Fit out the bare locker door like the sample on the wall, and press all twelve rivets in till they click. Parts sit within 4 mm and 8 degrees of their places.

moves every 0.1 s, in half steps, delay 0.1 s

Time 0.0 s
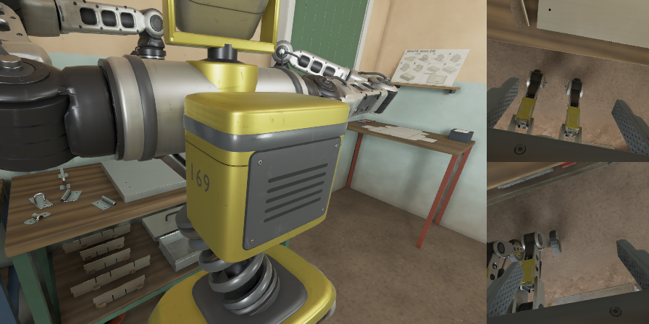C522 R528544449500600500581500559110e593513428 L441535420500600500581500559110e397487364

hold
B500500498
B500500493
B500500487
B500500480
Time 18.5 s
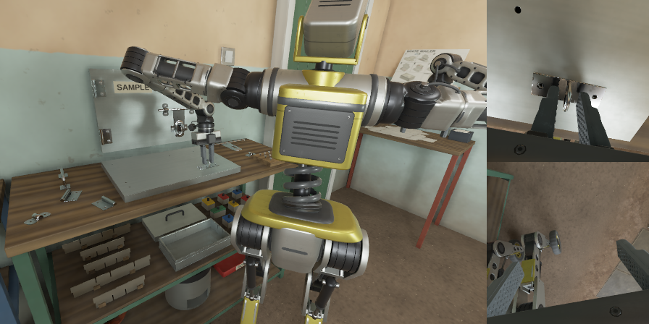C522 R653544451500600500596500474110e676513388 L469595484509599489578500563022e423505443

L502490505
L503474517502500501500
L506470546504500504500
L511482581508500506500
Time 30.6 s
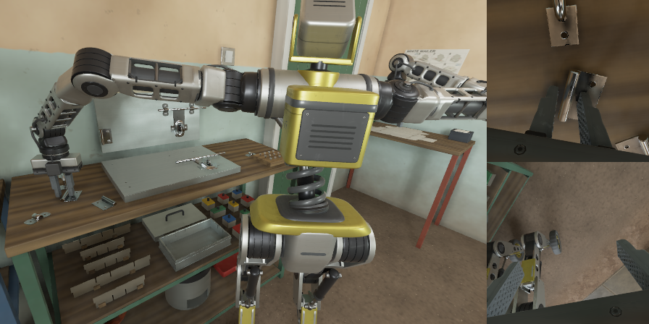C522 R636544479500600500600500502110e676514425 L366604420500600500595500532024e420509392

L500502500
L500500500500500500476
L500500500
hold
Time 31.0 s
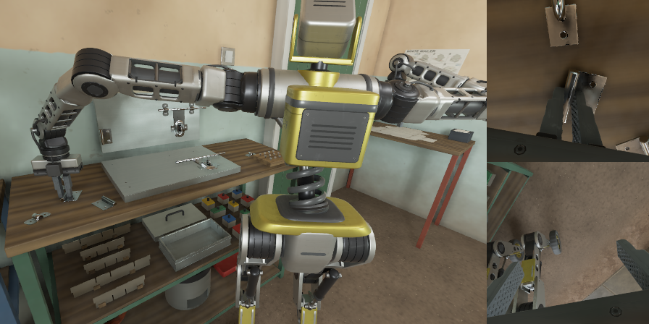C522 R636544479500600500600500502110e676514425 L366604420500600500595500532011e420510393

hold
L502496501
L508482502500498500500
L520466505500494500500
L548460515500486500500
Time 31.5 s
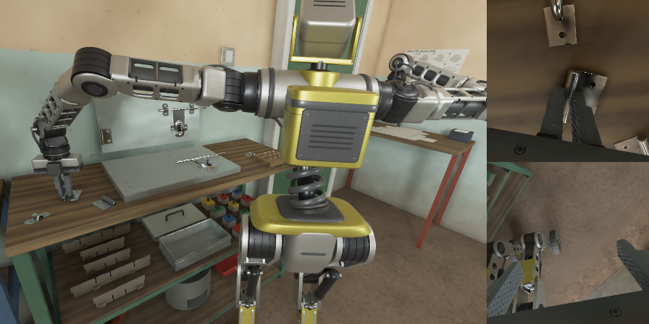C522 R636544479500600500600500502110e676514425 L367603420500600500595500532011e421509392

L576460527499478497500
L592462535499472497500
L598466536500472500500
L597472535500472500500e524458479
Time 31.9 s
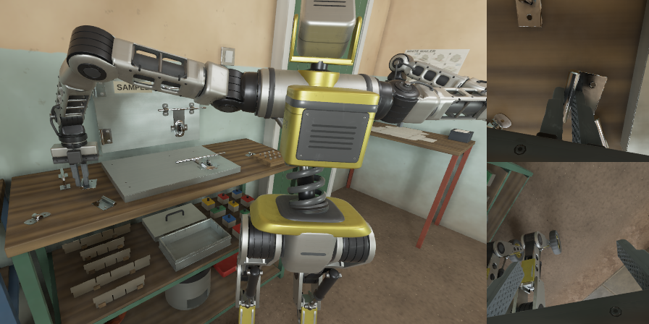C522 R636544479500600500600500502110e676514425 L381594425500600500589500546011e425499385

L589478532501474498500
L568494525501480498500
L546508516501486498500
L522510509
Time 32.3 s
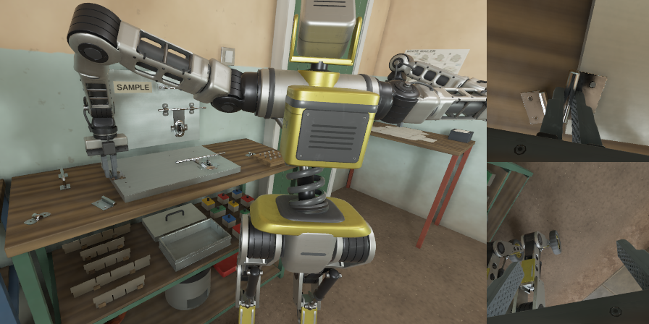C522 R636544479500600500600500502110e676514425 L399590432499600500579500561011e429491383

hold
L500500500
hold
L501502498
L508512488
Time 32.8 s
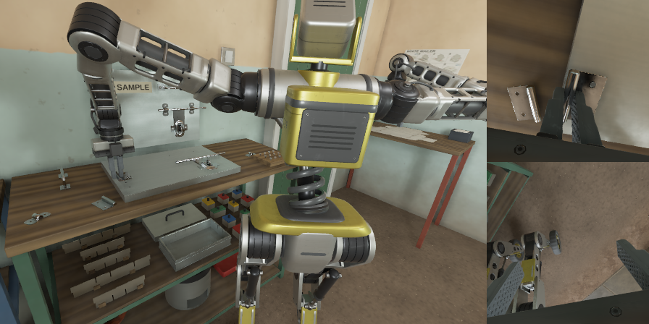C522 R636544479500600500600500502110e676514425 L402591433500600500578500563011e429491383

L516524481
L512526486
L504524496
L500518500
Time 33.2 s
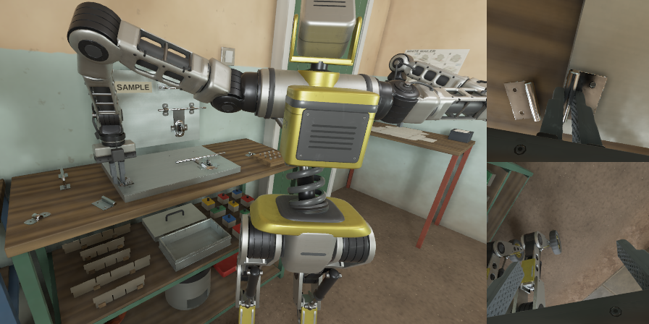C522 R636544479500600500600500502110e676514425 L404595430500600500578500563011e429491383

L500510500
L500504500
hold
hold
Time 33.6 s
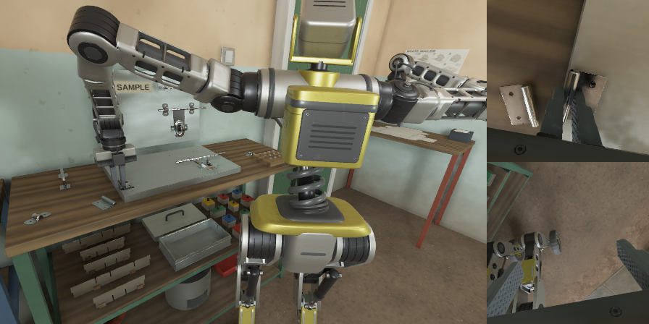C522 R636544479500600500600500502110e676514425 L404598430500600500578500563011e428492384

L500500500500500500513
hold
hold
hold
L496490496500498500500
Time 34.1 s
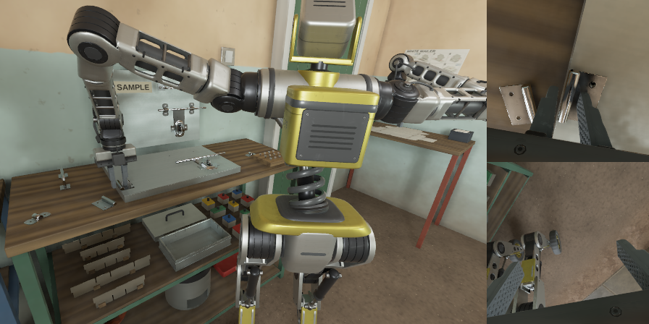C522 R636544479500600500600500502110e676514425 L404598430500600500578500563024e428492384

L490474488500494500500
L471470470500486500500
L447480444500476500500
L429494424500468500503
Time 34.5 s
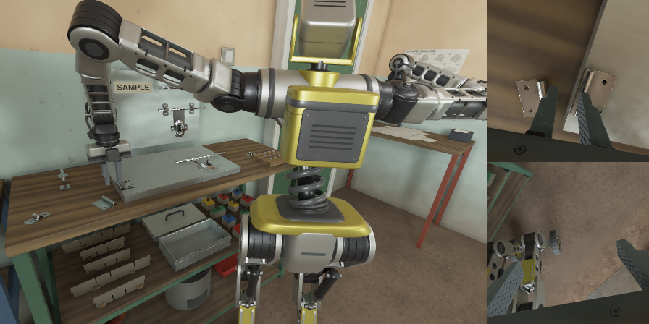C522 R636544479500600500600500502110e676514425 L400593425500600500573500569024e430490382

L420500415500466500500
L418502414500464500500
L418502414500462500500
L420504415500464500500
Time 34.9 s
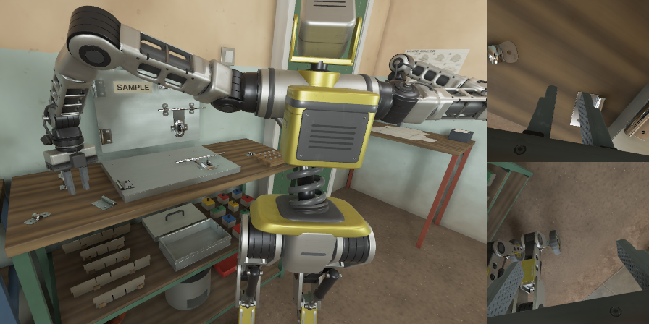C522 R636544479500600500600500502110e676514425 L383593408500600501552499585027e431493377

L424508419499466502500
L438516435497472501500
L461524458497482501500
L479524478499492502500
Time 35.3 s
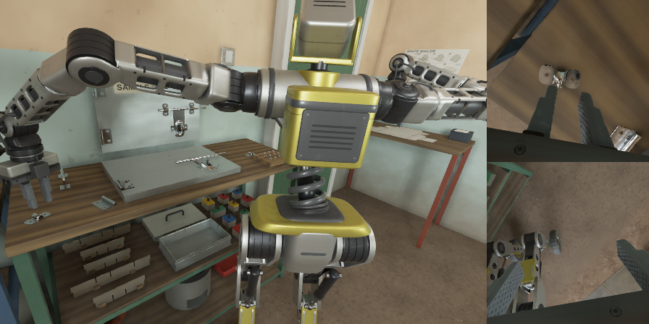C522 R636544479500600500600500502110e676514425 L369596392500600500532500595027e429502378

hold
L498502499
hold
hold
L500520500500498500500
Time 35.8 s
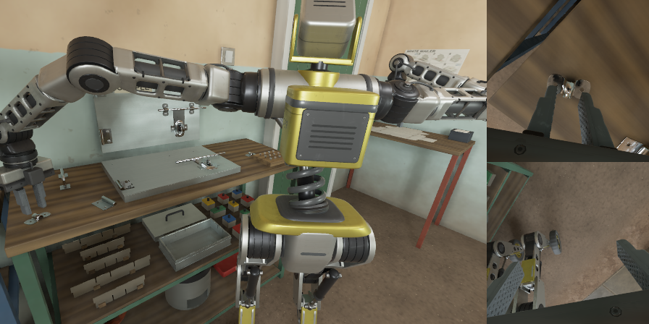C522 R636544479500600500600500502110e676514425 L367598391500600500530500595027e427505378

L500536500
L499532502
L500518500
hold
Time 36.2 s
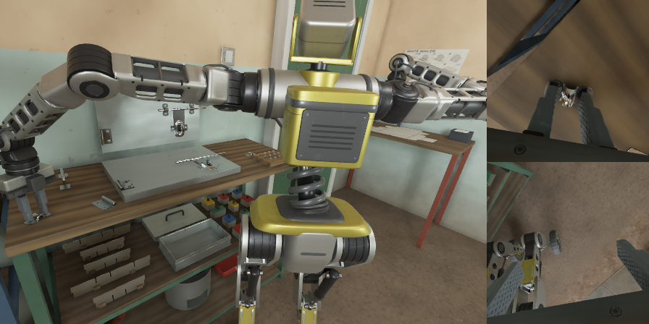C522 R636544479500600500600500502110e676514425 L367603391500600500529500596027e426509380

L500502500500500500473
hold
hold
hold
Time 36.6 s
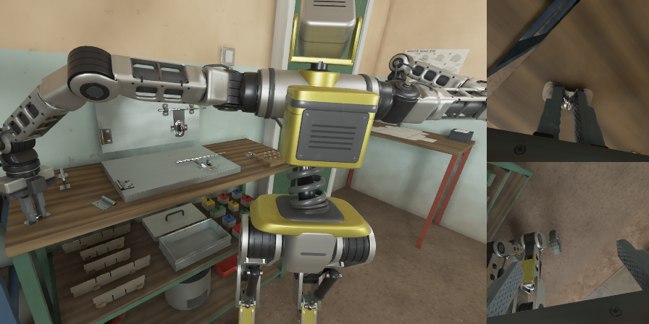C522 R636544479500600500600500502110e676514425 L367604391500600500529500596015e426509380

L502496501
L507478508500504500500
L516458522500512500500
L538458553500532500500
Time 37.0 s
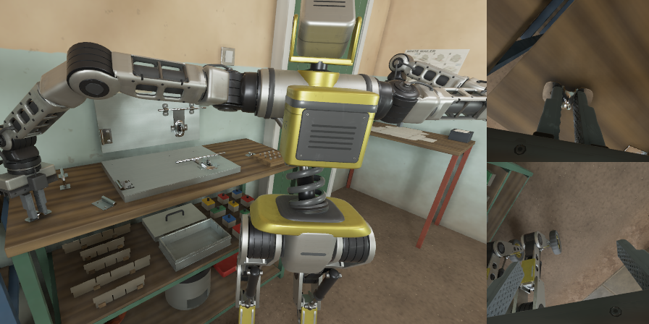C522 R636544479500600500600500502110e676514425 L368601392500600500531500595015e427508379

L560468582500550500500
L573478599500558500500
L578486604501560498500
L579490605501562498500
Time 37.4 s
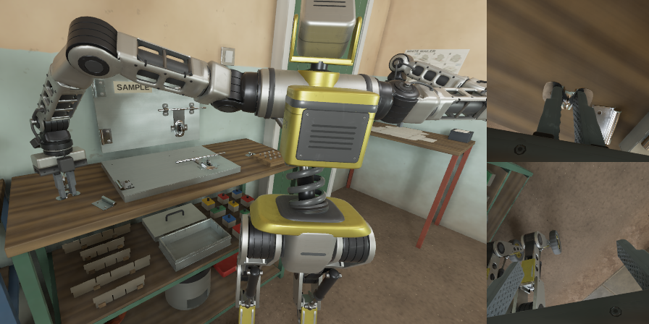C522 R636544479500600500600500502110e676514425 L381595409499600500563501578015e430498378

L579490605501562498500
L578488604500562500500
L578488604500562500500
L578490604501562498500
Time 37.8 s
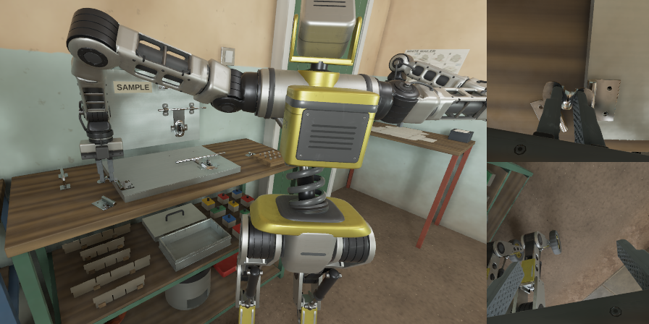C522 R636544479500600500600500502110e676514425 L397592432499600500591501542015e428494382

L578490604501562498500e474524538
L578490604500562500500e471532544
L577488606500562500500
L578488604500562500500
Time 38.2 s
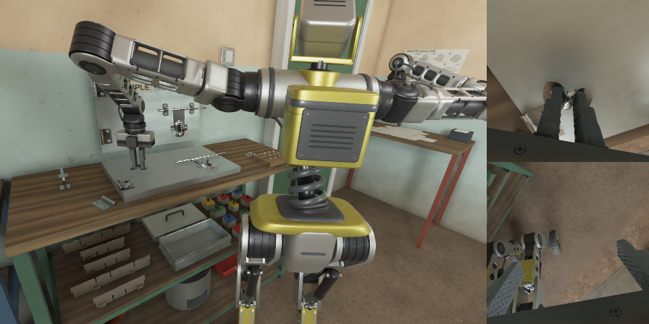C522 R636544479500600500600500502110e676514425 L414590454500600500600500496015e423497391

L578488604500562500500
L578490604501562498500
L577490606501562498500
L574494602500560500500
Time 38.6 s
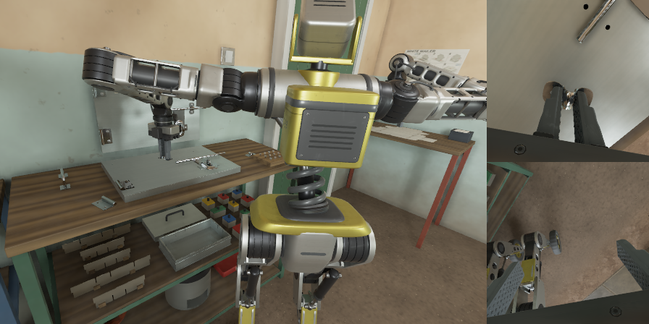C522 R636544479500600500600500502110e676514425 L431588476500600500588500452015e417508407

L570502593500556500500
L551518568500540500500
L531528540502524501500
L513522518
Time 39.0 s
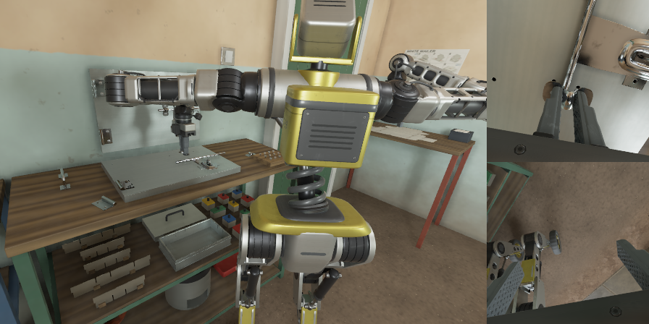C522 R636544480500600500600500502110e676514425 L443589493500600499566499424015e417521427

hold
L500500500500500500500
hold
L499502497
L489514490
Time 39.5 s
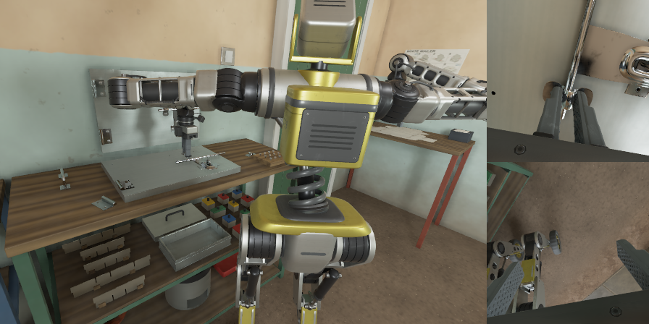C522 R636544479500600500600500502110e676514425 L445591495500600500563500423015e418524429

L480524481
L483526485
L494524495
L500518500
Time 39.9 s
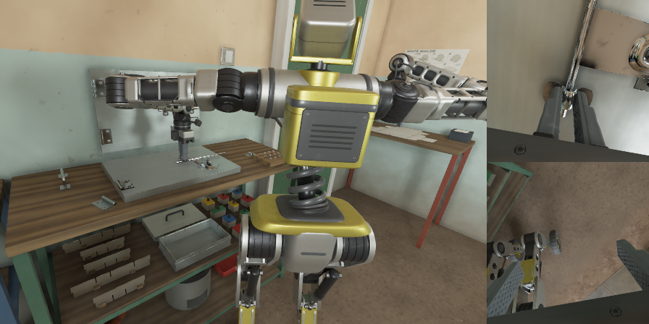C522 R636544479500600500600500502110e676514425 L442596492500600500563500423015e417523427

L502510501
L500504500
hold
hold
L500500500500500500511
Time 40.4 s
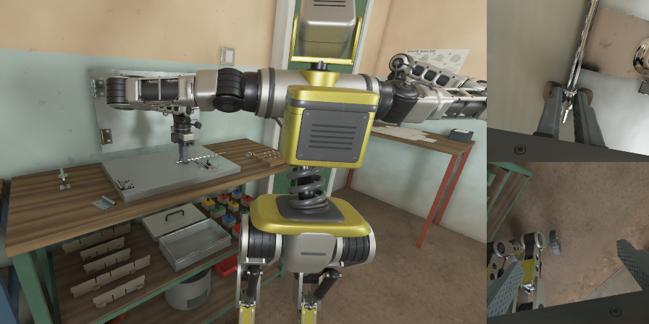C522 R636544479500600500600500502110e676514425 L442598492500600500563500423015e417523427

hold
hold
hold
L499496497
L495480488500506500500
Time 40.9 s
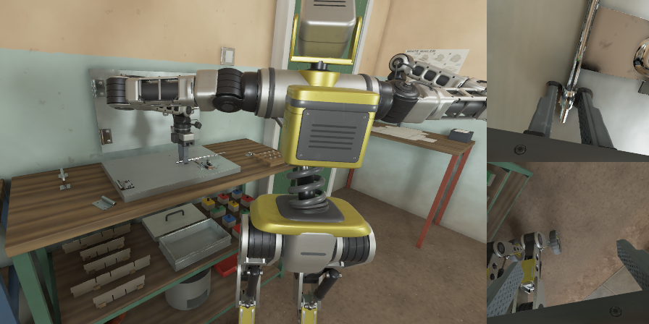C522 R636544479500600500600500502110e676514425 L442598492500600500563500423026e417523427

L486464475500512500500
L469470442500526500500
L454484410500542500500
L445496392500550500500e506426403
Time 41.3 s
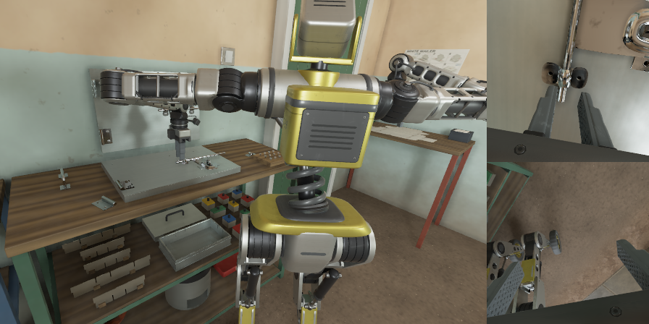C522 R636544479500600500600500502110e676514425 L438593486500600500555500417026e416518420

L442500388500552500500e517428403
L440502387499552497500e526432408
L441502385498552499500
L441502385500554500500
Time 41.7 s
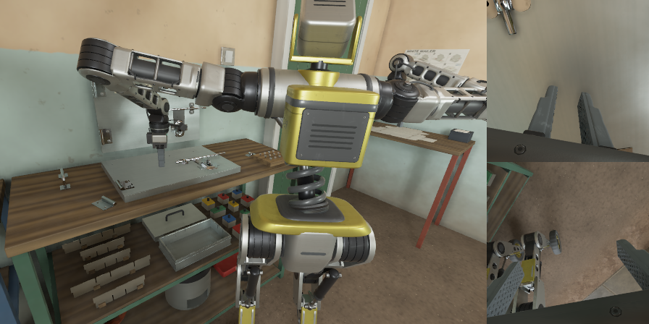C522 R636544479500600500600500502110e676514425 L426592462500600500521500402026e419502400

L441502385500554500500
L440500387500554500500e541464436
L440502387499554502500e540478437
L443506391499552502500e537490445
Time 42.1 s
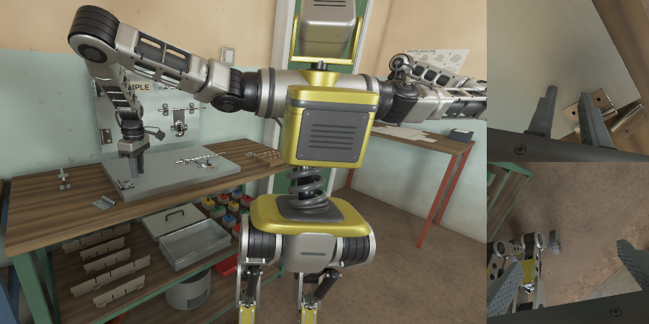C522 R636544479500600500600500502110e676514425 L414593438501600500483500401026e428491385

L447512400500548500500
L463522427500534500500
L479530458498520499500
L492524485497510501500
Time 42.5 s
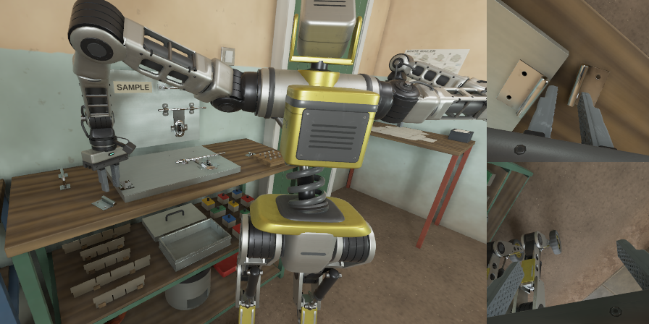C522 R636544479500600500600500502110e676514425 L403595418500600501453501412026e434491375

L497510496
hold
L500498500500500500500
hold
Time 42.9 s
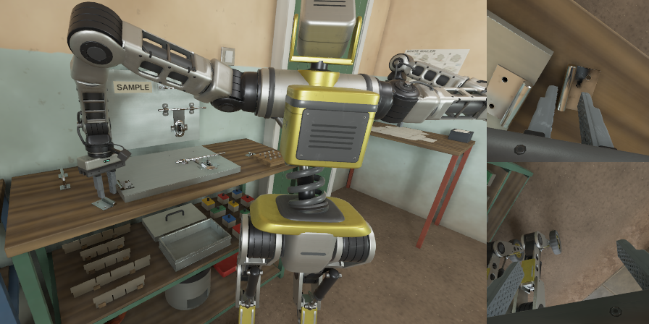C522 R636544479500600500600500502110e676514425 L402598415500600500449500414026e433492375

hold
L502520501
L503536504
L501532503500502500500
L500516500
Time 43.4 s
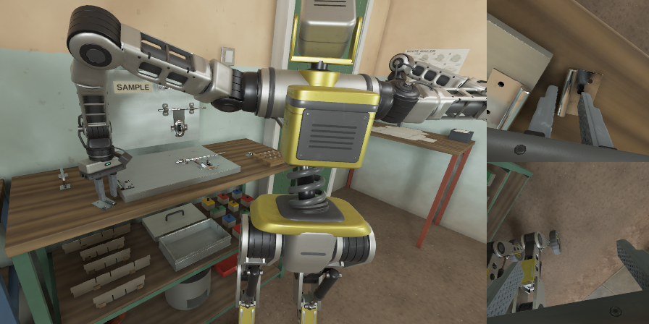C522 R636544479500600500600500502110e676514425 L402602416500600500449500414026e432494377

hold
L500502500500500500474
hold
hold
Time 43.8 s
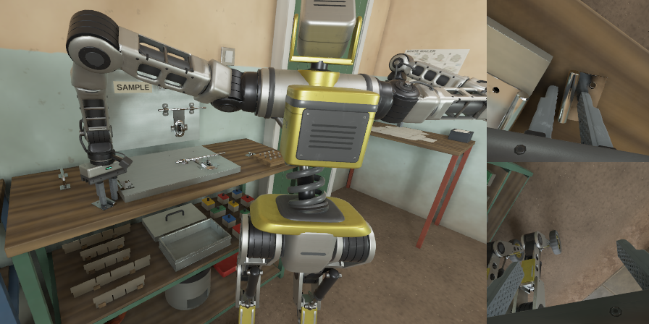C522 R636544479500600500600500502110e676514425 L402604416500600500448500415011e431495378

L500500500
L500496500500498500500
L497474505500492500500
L495452511500484500500
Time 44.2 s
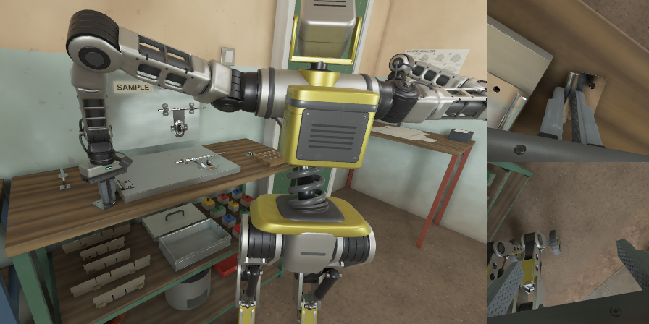C522 R636544479500600500600500502110e676514425 L402603416500600500449500414011e431495378

L486450524500462500500
L478460538500442500500
L473476549500432500500
L471486548500428500500
